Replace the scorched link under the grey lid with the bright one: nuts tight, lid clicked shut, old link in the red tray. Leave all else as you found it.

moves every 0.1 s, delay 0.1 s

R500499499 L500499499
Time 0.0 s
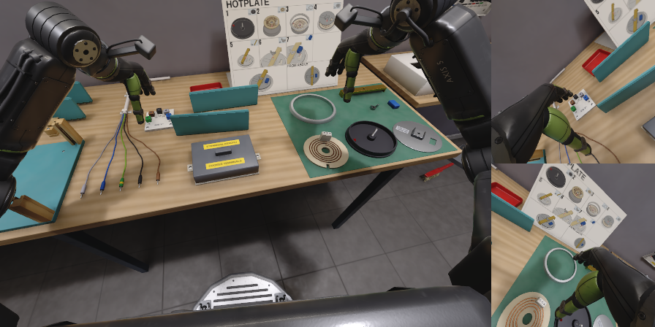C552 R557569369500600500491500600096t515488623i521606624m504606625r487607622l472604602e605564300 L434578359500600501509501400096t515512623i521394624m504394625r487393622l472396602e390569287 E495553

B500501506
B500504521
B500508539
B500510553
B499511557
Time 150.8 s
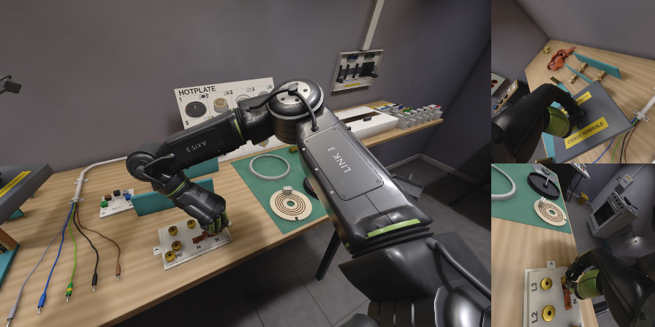C535 R477605331500600500600500493004t515537624i524557625m506556625r490540566l478539560e520532334 L363567329500600500599500515009t515465624i524441625m506441625r490457556l478459551e396541259 E468536

R501499498500440501500e511487498
R501499499500440501500
R502499499500440500500
R502499499500440500500e537492503
R502499499500440500500
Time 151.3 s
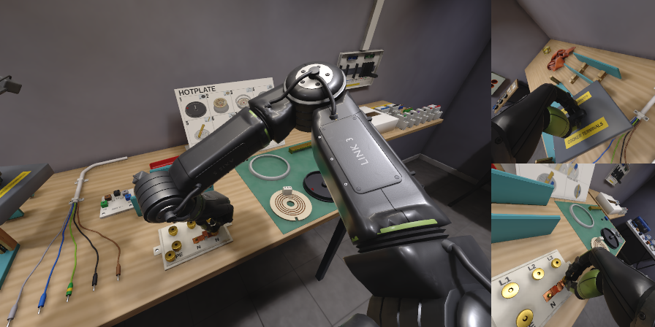C535 R477605330500600500550500587004t515537624i524557625m506556625r490540566l478539560e529525333 L363568329500600500599500516009t515465624i524441625m506441625r490457556l478459551e396541259 E468536

R502499499500440501500
R502499499500440501500e565508500
R502499499500444501500
R502498500500447501500
R501499501500455501500e542507491
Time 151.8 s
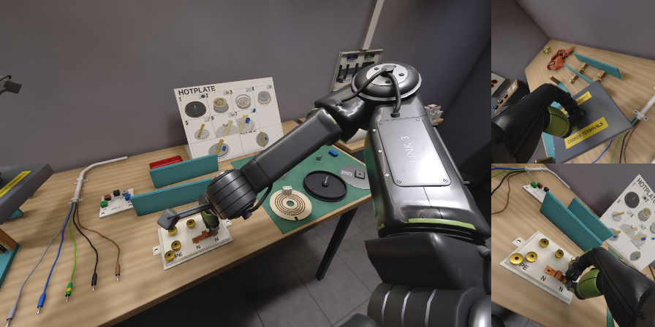C535 R478605330500600500446500584004t515537624i524557625m506556625r490540566l478539560e558527334 L363567329500600500599500516009t515465624i524441625m506441625r490457556l478459551e396541259 E468536

R501499501500463501500
R500499501500468500500e514495493 Lt502481493i498508497
R500499500500470500500
R500502500500478501500
R500506500
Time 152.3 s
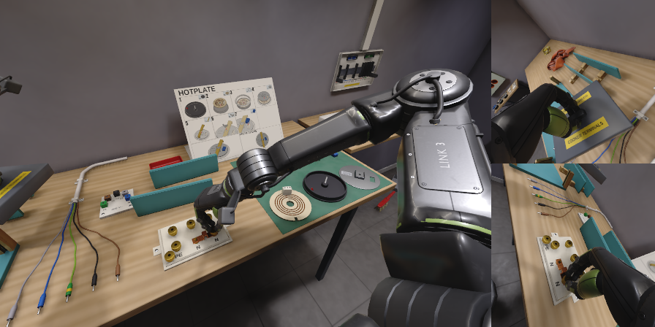C535 R478605330500600500404500530004t515537624i524557625m506556625r490540566l478539560e572527330 L363568329500600500599500515009t515465624i523441625m506442625r490457556l478459551e396541259 E468536

R500507499500507499500e500515506
R501506498500523498500m500502500e500525509
R502506499500532499500i500502501m501502501e497529511
R502505499500537499500m501502501e487527513
R502505500500545499500i500503501e470517515
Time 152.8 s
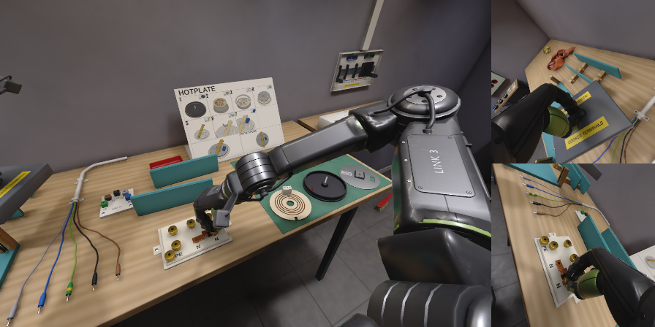C535 R478606330499600500411499546003t515537624i524555624m506556625r490540566l478539560e572535333 L363567329500600500599500516009t515465624i523441625m506442625r490457556l478459551e396541260 E468536

R501506500499553499500i500503501
R500506499500558499500
R500505499500561498500e429491508
R501505499500562498500i500504502m500503502e431493502
R501506499500562498500e436485493
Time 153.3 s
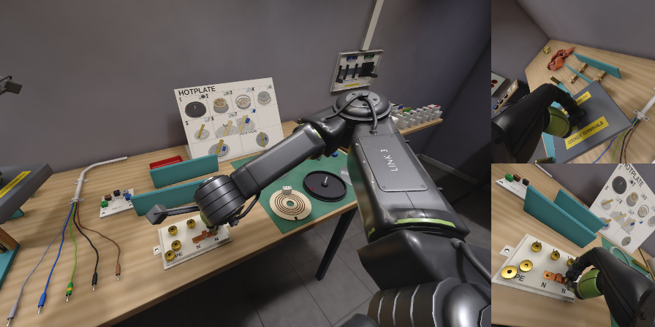C535 R477606331499600500485500599003t515537624i523555625m507556625r490540566l478539560e547537339 L363567330500600500599500516009t515465624i523441625m506442625r490457556l478459551e396541260 E468536

R501505499500562499500i500505502e444480487
R502506499500562499500e454484486
R502506499500561499500e469506495
R502506499500562499500i501505501
R502506499499562499500
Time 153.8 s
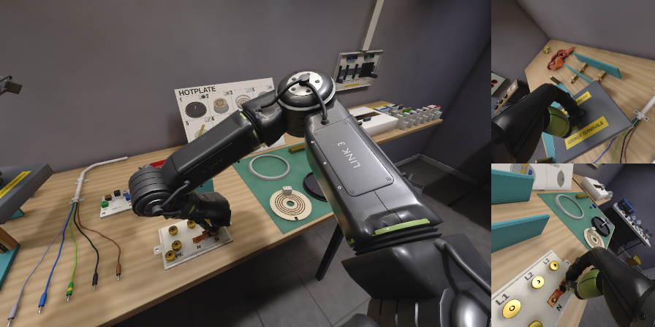C535 R477606331499600501582500557004t515537624i523556625m506557625r490540566l478539560e523530334 L363568329500600500599500516009t515465624i523441625m506442625r490457556l478459551e396541260 E468536

R502506499499561500500
R502506499500561500500
R502506499500561500500
R501506499500561500500e520512508
R501506499500561500500i501504502e528506507
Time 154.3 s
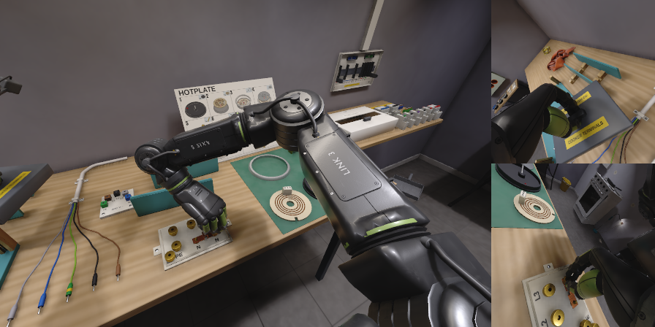C535 R478606332500600500587500450005t515537624i524557625m506556625r490540566l478539560e524538336 L363568329500600500599500515009t515465624i523441625m506442625r490457556l478459551e396541259 E468536

R501506498500562500500
R501506498500559500500
R501502499500539499500
R501498499500516499500i500504501
R500497498
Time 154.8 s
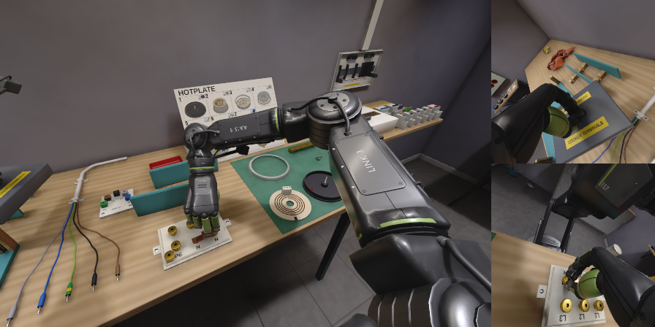C535 R477606332500600500506500400005t515537624i524557626m506558626r490540566l478539560e540538339 L363567329500600500599500516009t515465624i523441625m506442625r490457556l478459551e395541260 E468536

R500497498501498500500i500500499
R500498498501478501500i500497499m500499499
R500499498500455501500m500498499
R499499499500442500500
R499499499500440499500e461495492
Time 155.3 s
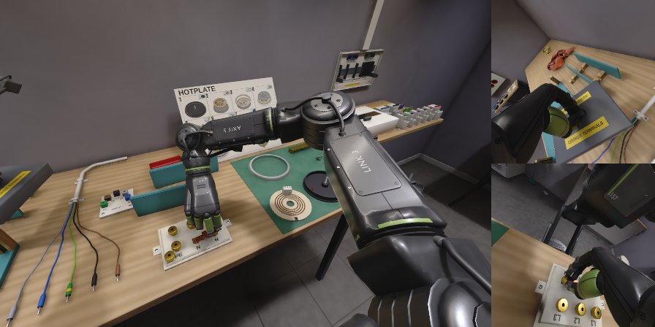C535 R478605331499600500535500406006t515537624i524558626m507558626r490540566l478539560e535539339 L363567329500600500599500515009t515465624i523441625m506442625r490457556l478459551e396541259 E468536

R500498498501439499500
R500498497501439500500
R500498497500439500500
R501499498500440500500e494489495
R501499499500440500500
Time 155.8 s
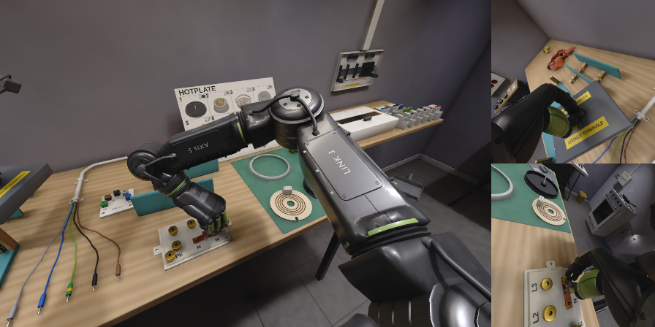C535 R477605331500600500600500491005t515537624i524557626m507557625r490540566l478539560e522535335 L363567329500600500599500515009t515465624i523441625m506442625r490457556l478459551e396541259 E468536

R501499498500441500500
R501499498500440501500
R502499499500440501500e528489502
R502499499500441500500
R502499499500440500500
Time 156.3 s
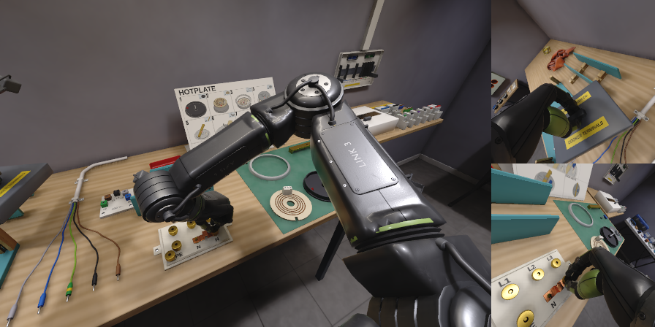C535 R477605330499600500552500586005t515537624i524557626m507557625r490540566l478539560e529529335 L363567329500600500599500516009t515465624i523441625m506442625r490457556l478459551e396541259 E468536

R502499499500440500500e557501503
R502499499500440501500
R502499499500443501500e564510495
R502499500500448501500 Lt501481493i500507498
R501499501500453501500
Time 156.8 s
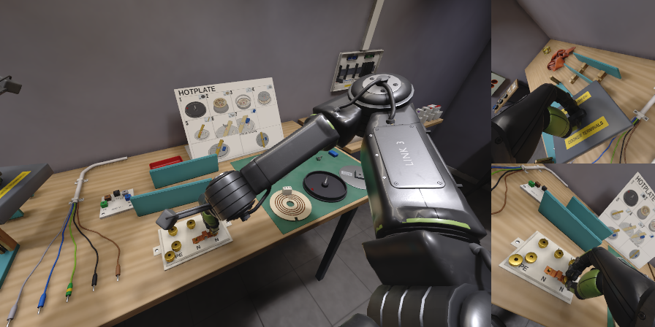C535 R478605330500600500448500585005t515537624i524557626m507557625r490540566l478539560e558531335 L363568329500600500599500515009t515465624i523441625m506442625r490457556l478459551e396541259 E468536

R501499501500460501500
R501499501500465500500e519500492
R500499501500468500500
R499498501500479501500
R500498500
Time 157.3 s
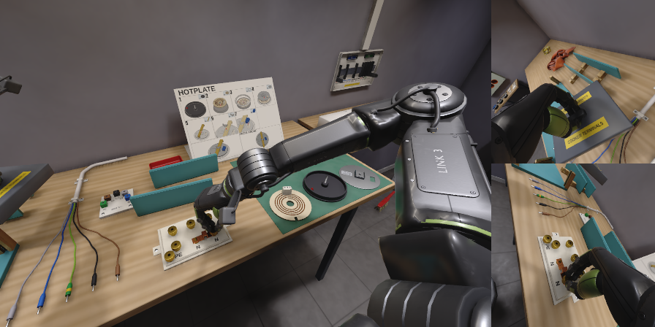C535 R478605330501600500404501528005t515537624i524557626m507557625r490540566l478539560e574533331 L363567329500600500599500516009t515465624i524441625m506441625r490457556l478459551e396541259 E468536

hold
hold
R500504498
R500508498500502500500e498510504
R500507498500514499500e498517506
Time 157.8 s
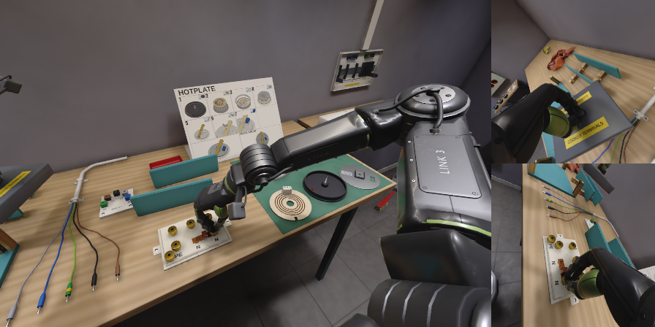C535 R478606330500600500402500521005t515537624i524557626m507557625r490540566l478539560e574533331 L363567329500600500599500516009t515465624i524441625m506441625r490457556l478459551e396541259 E468536

R501506498499528499500e495522508
R502506498499536499500e488524510
R502506499500543499500i500503501m500501501e476521514
R501505499500549499500e459510516
R501505499499554499500i500503501e445500515
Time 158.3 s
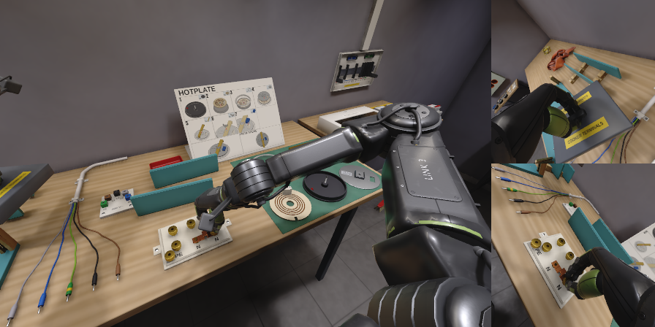C535 R478606330499600500424499565004t515537624i524555625m506557625r490540566l478539560e570543335 L363567329500600500599500516009t515465624i524441625m506441625r490457556l478459551e396541260 E468536

R501505499499556498500i500504501e436492511
R501505499499556498500e434493505
R501505498500556498500m500502501e437489499
R501505497499556499500i501505502e442477491
R502505497499556499500i501501500e449470485
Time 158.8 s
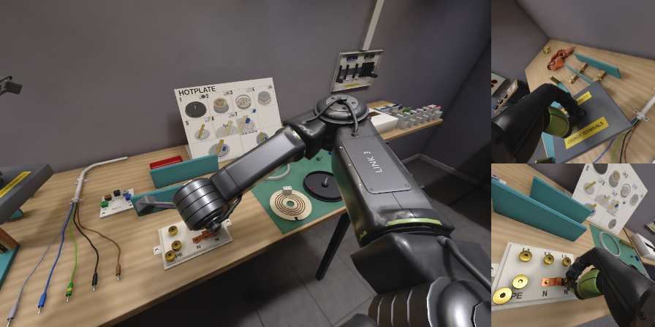C535 R477606331499600500513500599005t515537624i523557625m506557624r490540566l478539560e540539339 L363568329500600500599500516009t515465624i524441625m506441625r490457556l478459551e396541260 E468536

R502505497500556499500i500498500e457476484
R502505497499556499500m499499502e468493490
R502505496499556500500e479508497
R502506496499556500500m499496501e488516502
R501506495499550500500m499495501e493516503
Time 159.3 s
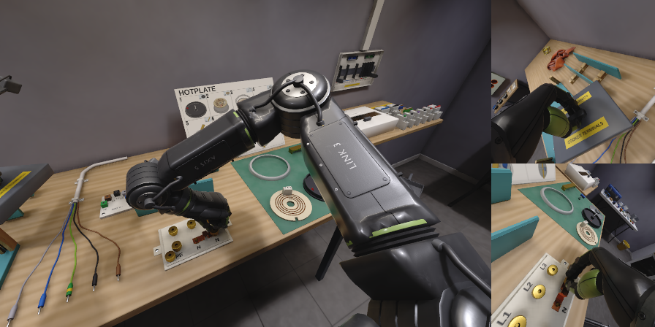C535 R477606332500600502591499541007t515537624i524557626m507561626r490540566l478539560e521529333 L363568329500600500599500516009t515465624i524441625m506441625r490457556l478459551e396541259 E468536

R500504497499544500500m499493499e499513504
R500504499499540500500i500500499
R500504500499539500500m500493497
R499505499500539500500t502499501m500492497
R499504500501537500500m500492497 Lt502481493i498508497
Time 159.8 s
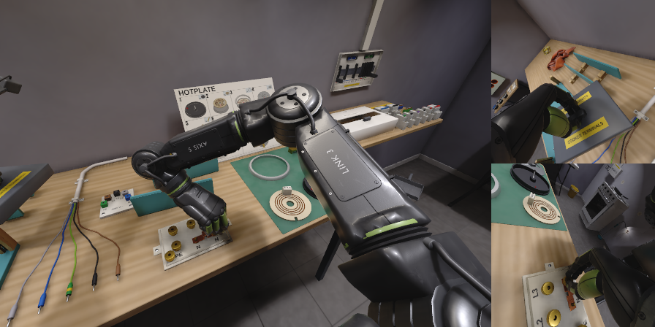C535 R478607331501600500593499463006t513538624i524556625m506560628r490540566l478539560e521535335 L363568329500600500599500516009t515465624i524441625m506441625r490457556l478459551e396541260 E468536

R500504501500526501500t504498501m500491496
R500504501500512501500
Rt505497501i500500501m500491496
Rt506497501m499491495
Rt506493501i500504501m499494495
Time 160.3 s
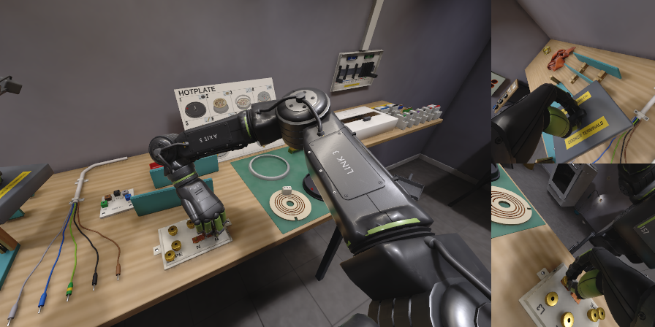C535 R478607331500600500573500432005t513538624i524556625m507559627r490540566l478539560e525537337 L363567330500600500599500516009t516465624i524441625m506442625r490457556l478459551e396541260 E468536

R500501501t506483500i500515500m499504495
R501496500500499500500t505480500i500517500m499506496
R500495500500481500500t503481500i500516500m500507497
R499495499500458501500t498496500i500503500m500506501e483491493
R499497497501445501500t496504500i500497500m501504502e482486491
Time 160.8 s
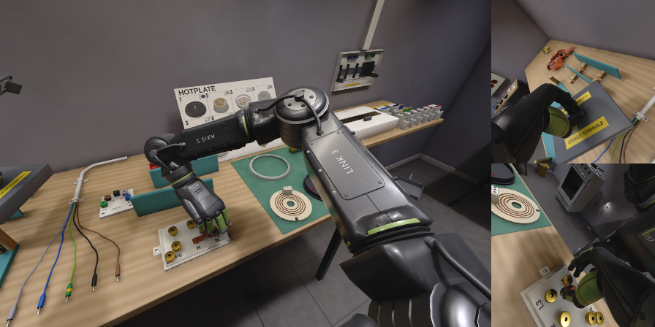C536 R478606331500600500585500447036t519519624i524573625m506565622r490540566l478539560e525536336 L363568329500600500599500515009t516465624i524441625m506442625r490457556l478459551e396541259 E468536

R500497497501442500500m500503503e486477488
R501498498500441500500t498504500
R501499499500442500500
R501499499500442500500e512487498
R502499499500442500500
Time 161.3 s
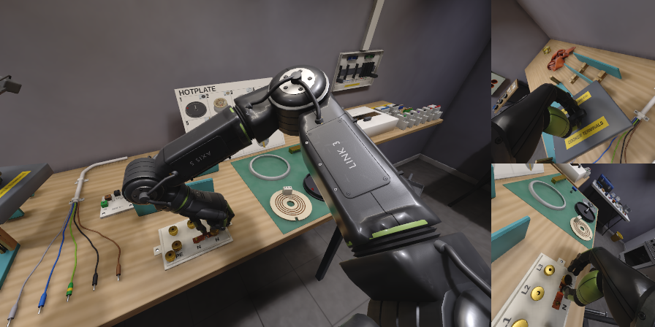C535 R477605331500600500587500550030t515524624i524569625m506569625r490540566l478539560e521527332 L363567329500600500599500516009t516465624i524441625m506442625r490457556l478459551e396541259 E468536

R502499498500443500500
R502499498500442501500
R502499499500442501500
R502499500500442501500
R502499500500441500500
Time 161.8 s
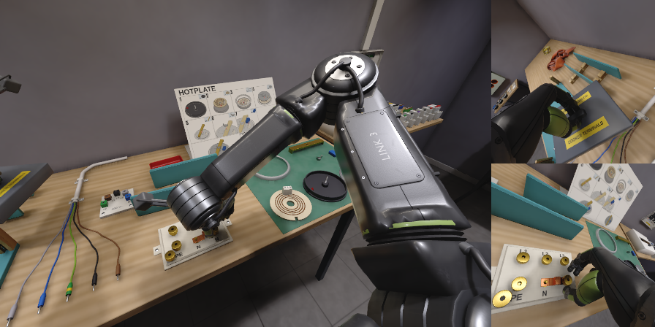C535 R478605330500600500497500600030t515524624i524569625m506569625r490540566l478539560e538523334 L363567329500600500599500516009t516465624i524441625m506442625r490457556l478459551e396541259 E468536

R502499499500444500500
R501503500500461501500
R499509501500484501500
R498510501
R499508500
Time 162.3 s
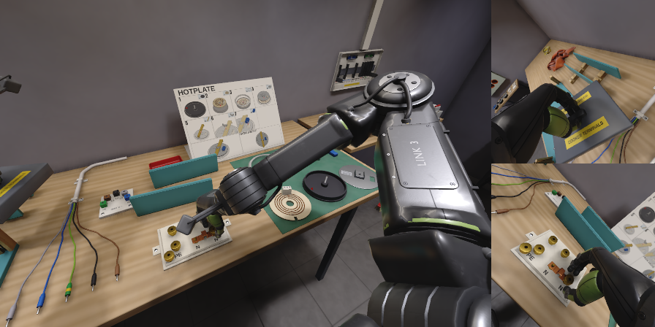C535 R477608330500600500435500576030t515524624i524569625m506569625r490540566l478539560e561529334 L363567329500600500599500516009t516465624i524441625m506442625r490457556l478459551e396541259 E468536

hold
hold
Rm501501500
hold
Rt500503500i500496500m500497500
Rt500505500i500495500m500496500
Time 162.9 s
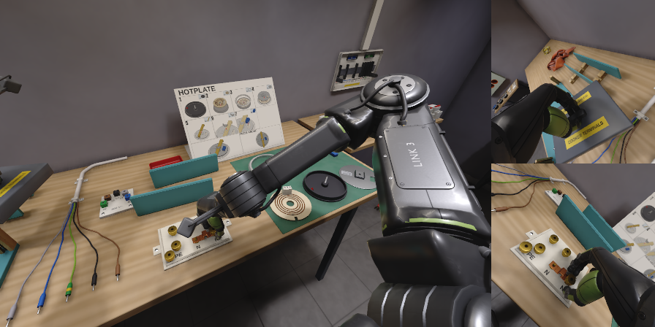C535 R478609330500600500436500576030t515524624i524569625m507569625r490540566l478539560e561530335 L363567329500600500599500516009t516465624i524441625m506442625r490457556l478459551e396541260 E468536

Ri500495500
Rt500504500i500495500m500495500
Rt500504500i500495500m500495500
Ri500495500m500496500
R500500499t500502499i500498499m500499499
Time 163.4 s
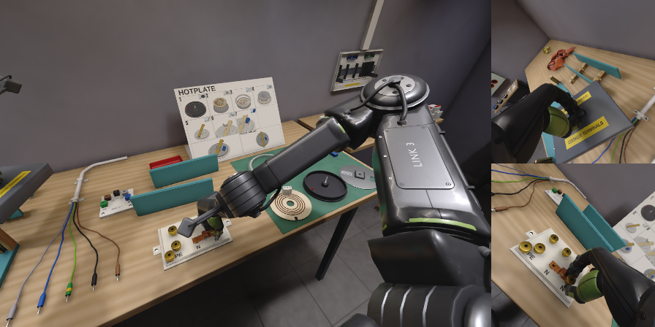C535 R478609330500600500436500577018t516530625i524562626m507563625r490540566l478539560e561530334 L363567329500600500599500515009t516465624i524441625m506442625r490457556l478459551e396541259 E468536

Rt500510497i499495498m500496498r500501498l501501498
Rt501518494i498492497m499493497r500500497
Rt502521493i498490497m499491497l501500497
Rm499491496r500500497l501500497
Rt501514496i499492498m500493498r500500497
Rt500513496i499493498m500494498r500500497l500500498
Rr500500497l500500498
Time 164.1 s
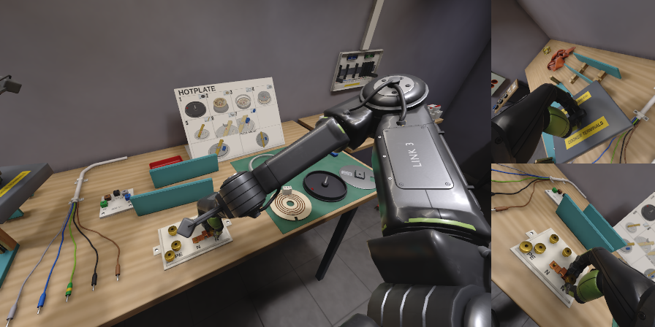C535 R478609330500600500436500577015t516532624i524561625m506562625r490540562l479539556e561530335 L363567329500600500599500516009t516465624i524441625m506442625r490457556l478459551e396541260 E468536

Rl500500498
Rt500515495i499492497m500493497r500501497l500501498
Rt502526490i498487495m500488495
R501499500t503534484i497483493m499484492l500501499
Rt503536482i497482492m499483491r500501499l500501499
Rt504540479i496480491m499481490l500501499
